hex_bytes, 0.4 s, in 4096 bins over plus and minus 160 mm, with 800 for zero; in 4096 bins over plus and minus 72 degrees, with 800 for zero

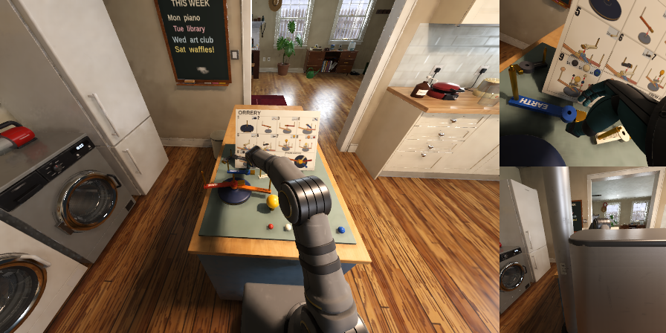R -3 560 621, -28 95 12, 38 0 93, 44, tips 13 11 104, 20 67 105, 5 68 105. Base. Head 3 41. Camera 1475, 0 66 75, 100 0 0

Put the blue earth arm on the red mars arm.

81B82989D7F97FF8147957FE8128008008008008007F3800800800800800800
